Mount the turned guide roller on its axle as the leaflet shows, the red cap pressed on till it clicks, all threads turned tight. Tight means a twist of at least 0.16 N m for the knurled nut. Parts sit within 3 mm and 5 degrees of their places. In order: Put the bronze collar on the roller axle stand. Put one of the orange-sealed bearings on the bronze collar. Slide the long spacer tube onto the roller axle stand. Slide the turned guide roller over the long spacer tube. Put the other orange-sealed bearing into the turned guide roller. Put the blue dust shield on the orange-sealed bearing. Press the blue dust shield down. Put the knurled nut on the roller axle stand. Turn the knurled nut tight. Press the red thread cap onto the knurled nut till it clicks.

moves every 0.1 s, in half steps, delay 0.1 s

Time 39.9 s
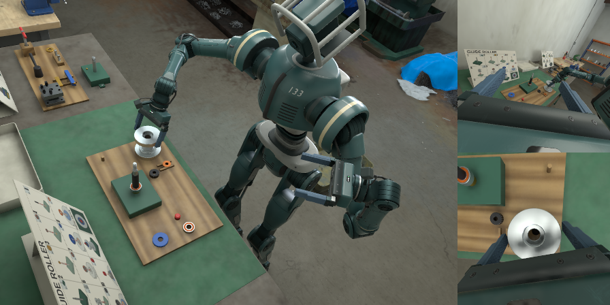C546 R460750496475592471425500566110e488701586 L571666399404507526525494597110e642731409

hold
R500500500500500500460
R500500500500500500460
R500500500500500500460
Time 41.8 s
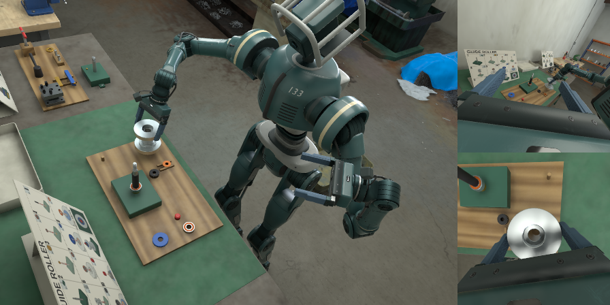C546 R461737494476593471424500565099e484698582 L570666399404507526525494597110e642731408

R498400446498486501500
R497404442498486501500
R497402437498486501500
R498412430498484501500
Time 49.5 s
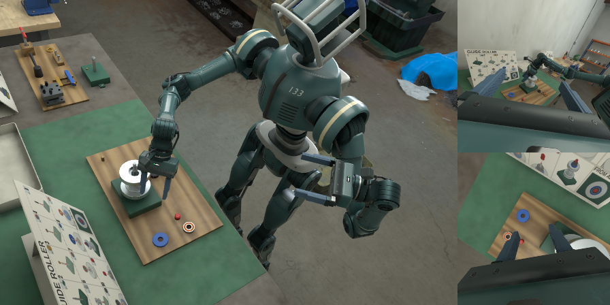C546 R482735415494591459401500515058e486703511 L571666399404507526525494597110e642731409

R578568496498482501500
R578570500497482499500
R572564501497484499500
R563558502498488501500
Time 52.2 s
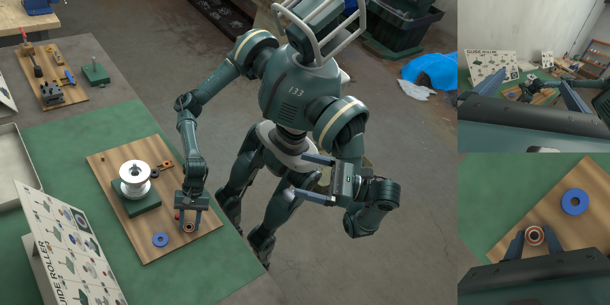C546 R508767412502590455400500495039e496718511 L571666399404507526525494597110e642731409

R500500500500500500490
R500500500500500500490
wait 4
R500486500
R498468501500502500500
R497442502500504500500
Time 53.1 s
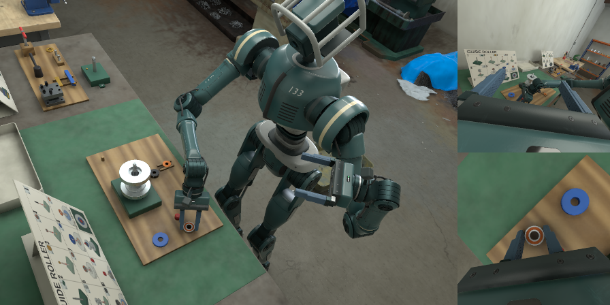C546 R508765412502589455400500495039e495717511 L570666399404507526525494597110e642731409

R491422505502506499500
R482408512502508499500
R472404520500510500500
R459408530500514500500e472470516
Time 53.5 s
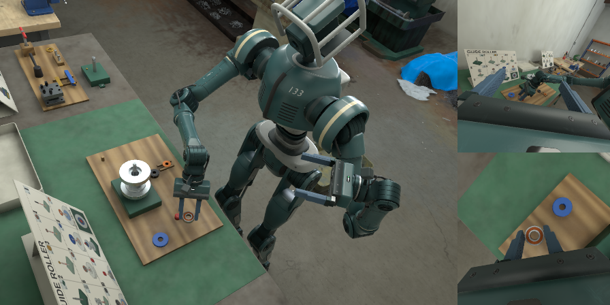C546 R505747414500590456400500501039e489710512 L571666399404507526525494597110e642731409

R448416538500518500500
R440426545500518500500
R433434549500518500500
R425446555502518499500
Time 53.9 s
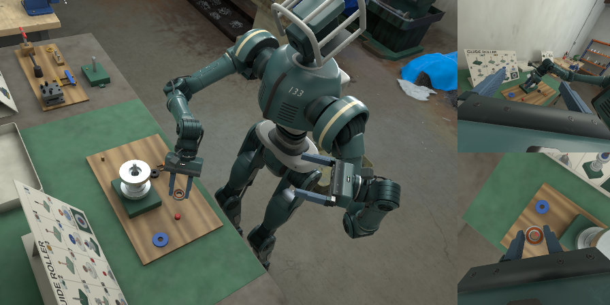C546 R494729423494589456401500513039e483704519 L571666399404507526525494597110e642731409

R420456558502518499500
R419470561500516500500
R418478562500516500500
R420490558500516500500
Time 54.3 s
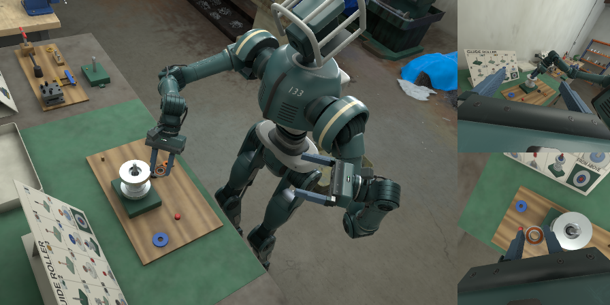C546 R476721436488590457404500526039e477700531 L571666399404507526525494597110e642731409

R429498553501514502500
R446502539501510502500
R469500522500506500500
R485500510
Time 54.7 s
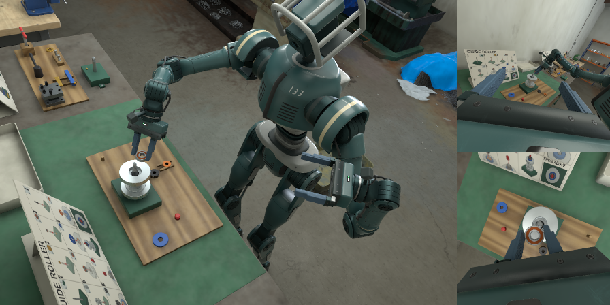C546 R462720446484590459406500535039e476699539 L570666399404507526525494597110e642731409

hold
hold
hold
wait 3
R495502487
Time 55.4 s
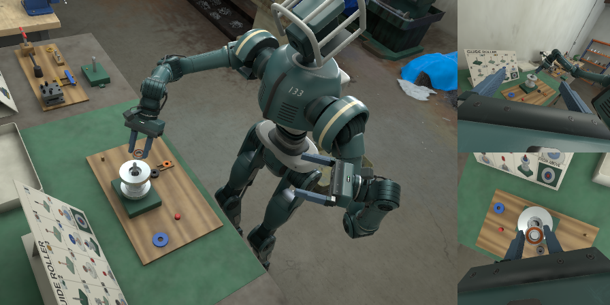C546 R461720447484590459407500536039e476699539 L571666399404507526525494597110e642731409

R491506475
R492506473
R492506477
R495508487
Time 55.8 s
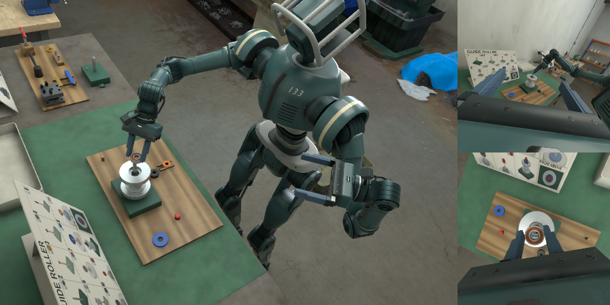C546 R460721442484590459407500535039e476698534 L570666399404507526525494597110e642731409

R497512495
R499522498
R500530500
R500530500
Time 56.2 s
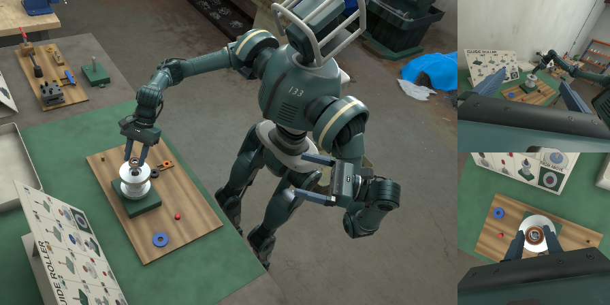C546 R459725441484590459407500536039e477700534 L571666399404507526525494597110e642731409

R500528500
R500522500
R500516500
R501514502
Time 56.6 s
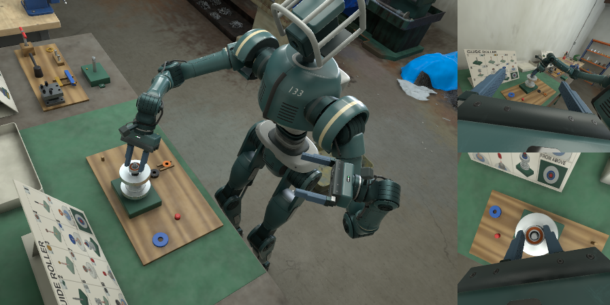C546 R459731441484590459407500536039e477702535 L570666399404507526525494597110e642731409

R501514502
R500514500
R500510500
R500504500
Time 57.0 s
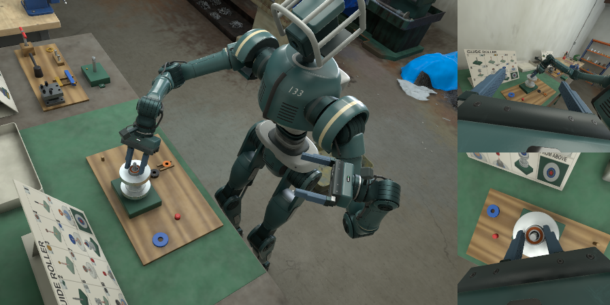C546 R459734441484590459407500536039e478704536 L570666399404507526525494597110e642731409

R502502499
hold
hold
R500500500500500500515
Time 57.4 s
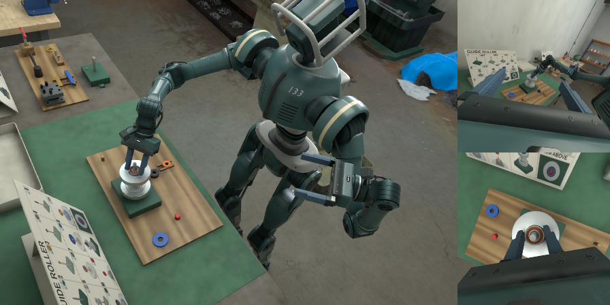C546 R459734441484590459407500536039e478704536 L570666399404507526525494597110e642731409

hold
hold
hold
hold
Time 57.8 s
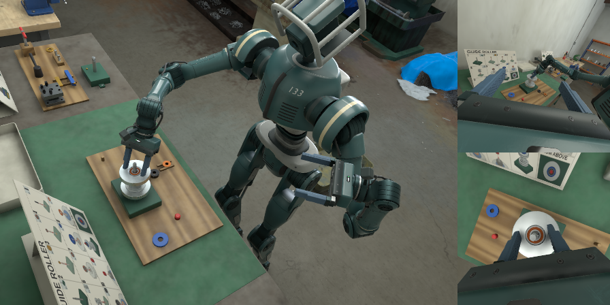C546 R459734441484590459407500536054e478704536 L571666399404507526525494597110e642731409

hold
R501488502
R503472505
R505448509e495486498
R507436505500500500516
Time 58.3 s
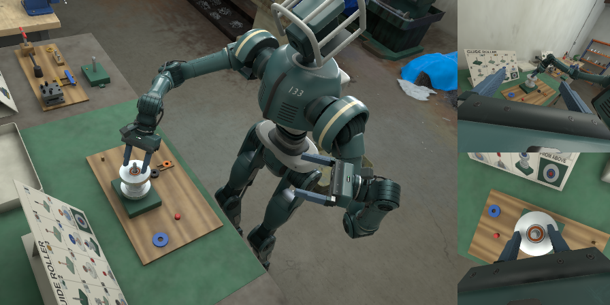C546 R459728442484590459407500536054e477702536 L570666399404507526525494597110e642731409

R513458474500494500500
R515494441500488500500
R515526421500486500500
R513544417498486501500
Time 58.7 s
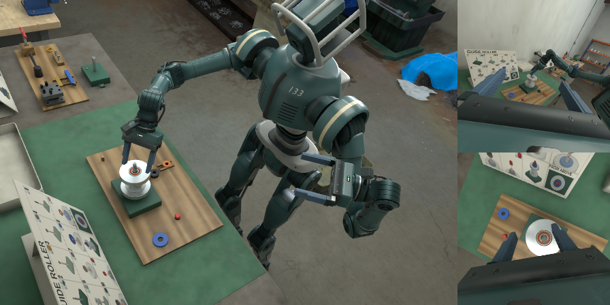C546 R462725431487590458404500529070e478699526 L571666399404507526525494597110e642731409

R519554419498484501500
R525558422497484499500
R535564428497484499500
R545568436498484501500
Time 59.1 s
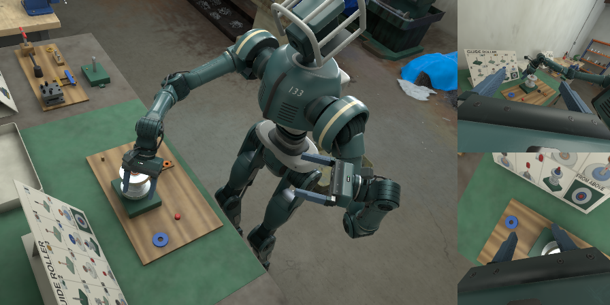C546 R468738414493589455401501517070e485701512 L570666399404507526525494597110e642731409

R553570448498486501500
R558568456497486502500
R559564467497486502500
R554556474497490499500
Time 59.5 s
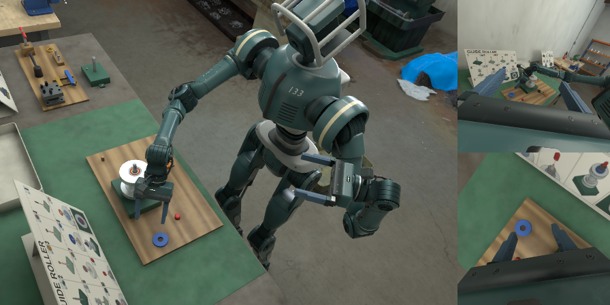C546 R480752404497588453400500506070e492707504 L571666399404507526525494597110e642731409

R541540484499492498500
R525524491500494500500
R511512496
hold
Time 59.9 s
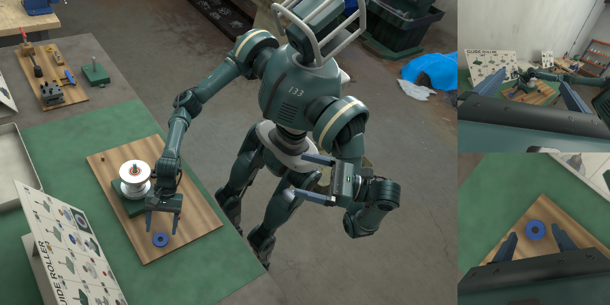C546 R487759402499588453400500502070e496709502 L571666399404507526525494597110e642731409

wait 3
R500500500
hold
hold
R500510496
R498522492
R499530489498500501500
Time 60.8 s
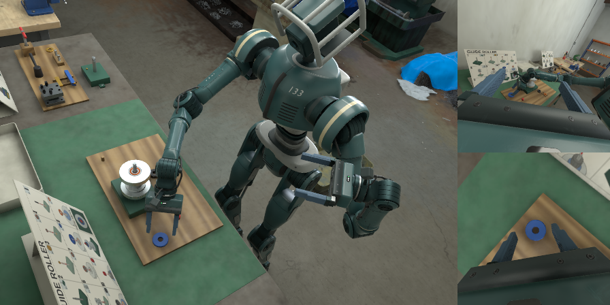C546 R486760401499588453400500502070e497710501 L571666399404507526525494597110e642731409

R499534489
R498530492
R500524496
hold
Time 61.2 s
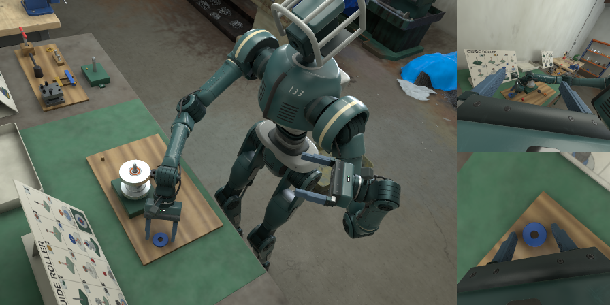C546 R486767399499588452400500502070e500711499 L571666399404507526525494597110e642731409

R500504500
hold
R500500500500500500460
R500500500500500500460
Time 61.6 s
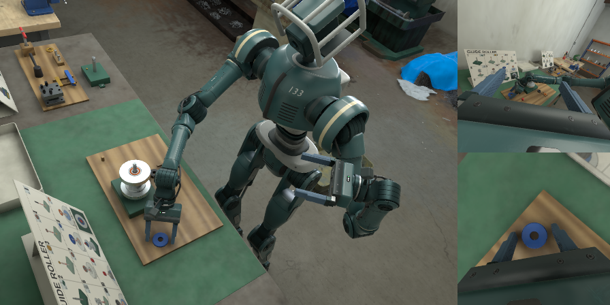C546 R486768399499588452400500502065e500711499 L571666399404507526525494597110e642731409

R500500500500500500460
R500500500500500500460
R500500500500500500490
R500500500500500500490
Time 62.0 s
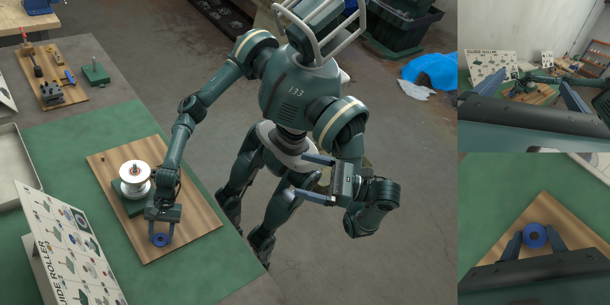C546 R486768399499588452400500502050e500711499 L571666399404507526525494597110e642731409

R500500500500500500490
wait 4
R500488500
R501472502
R499448507
R499430519500502500500e472492524
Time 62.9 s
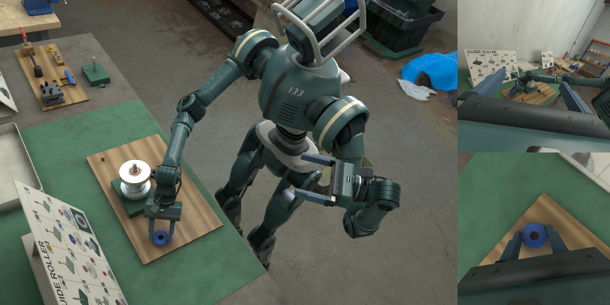C546 R486762400499588452400500502050e497709500 L571666399404507526525494597110e642731409

R496422539500506500500
R495426560502512499500
R492430573502514499500
R495434578500514500500
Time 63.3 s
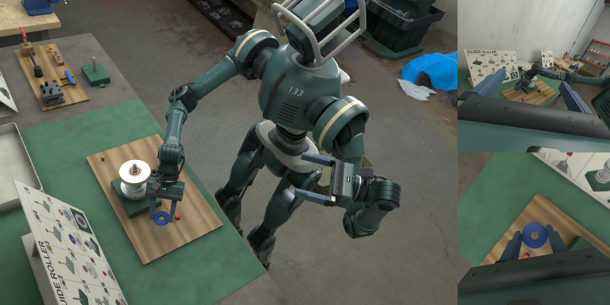C546 R485745412495588452400499510050e488708512 L571666399404507526525494597110e642731409

R494438579500514500500
R490440581501514497500
R480442580501516497500
R469446579502520499500
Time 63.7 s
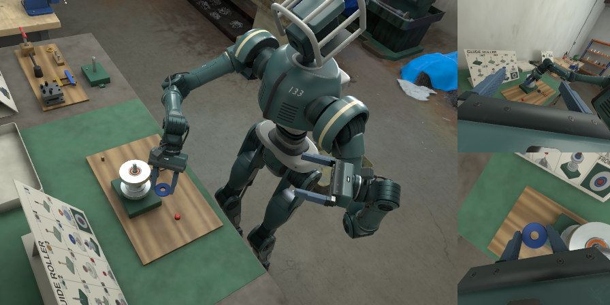C546 R483731429490588453402500521050e481706526 L571666399404507526525494597110e642731409

R453454576502518499500
R440464570502514499500
R432474558502512499500
R434482546500510500500
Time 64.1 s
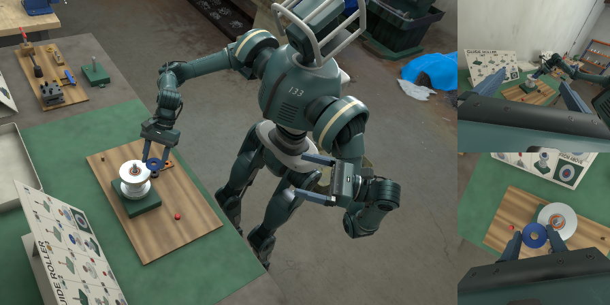C546 R470723444485588455405500532050e477703539 L571666399404507526525494597110e642731409

R449490531500508500500
R467496518
R486498508500502500500
R497500502
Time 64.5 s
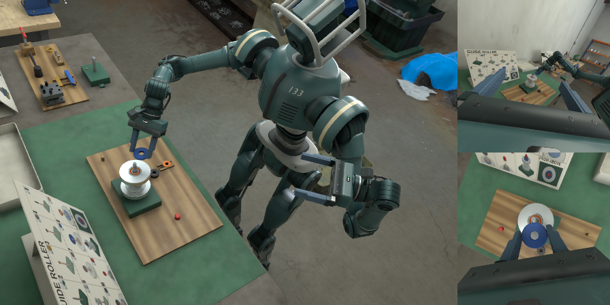C546 R462722449483588456407500536050e476701543 L570666399404507526525494597110e642731409

hold
hold
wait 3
R495502487
R488502475
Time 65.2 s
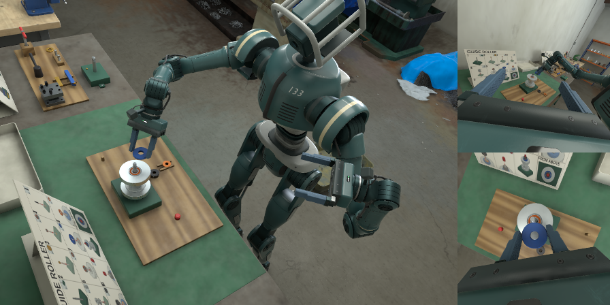C546 R462722448483588456407500536050e476701542 L571666399404507526525494597110e642731409

R488502470
R488504470
R491504475
R493504483
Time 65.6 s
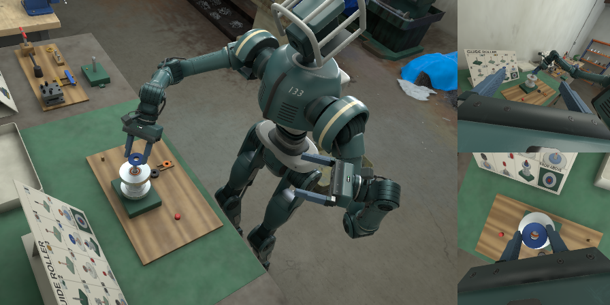C546 R459723442483588456407500536050e476700536 L571666399404507526525494597110e642731409

R496506493
R497510499
R498522501
R500530500
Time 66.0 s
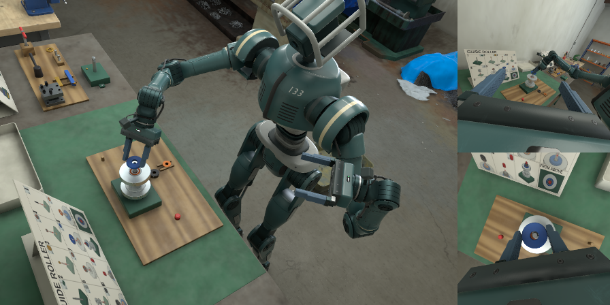C546 R459725441483588456407500536050e477701536 L571666399404507526525494597110e642731409

R500532500
R500530500
R500524500
R500516500
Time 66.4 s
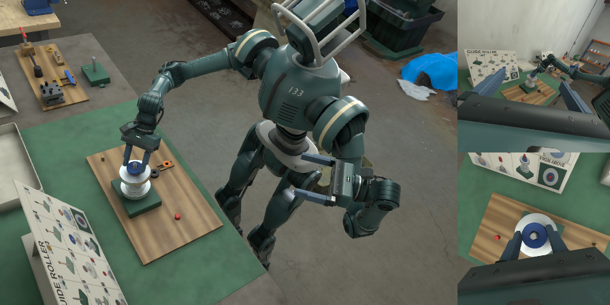C546 R459732441483588456407500536050e478704537 L571666399404507526525494597110e642731409

R500514500
R500512500
hold
hold
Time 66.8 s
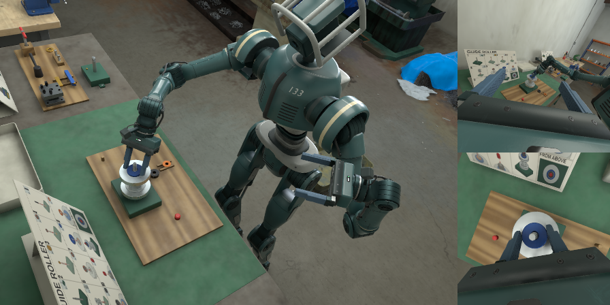C546 R459734441483588455407500536050e478705537 L571666399404507526525494597110e642731409

hold
R500502500500500500516
hold
hold
hold
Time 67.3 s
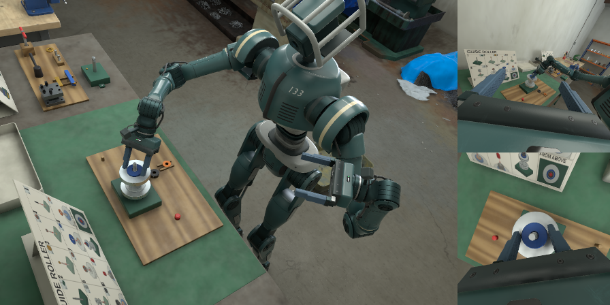C546 R459734441483588455407500536064e478705537 L571666399404507526525494597110e642731409

hold
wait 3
R501486502
R504472507
R508454518e495490507
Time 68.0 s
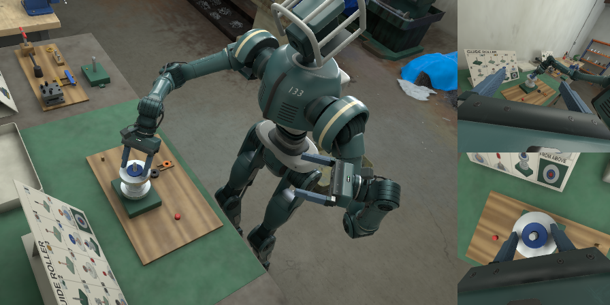C546 R459732441483588455407500536066e478704538 L570666399404507526525494597110e642731409

R514446529502498499480
R523464542503486501500
R530492554504472500500
R536514565506466499500
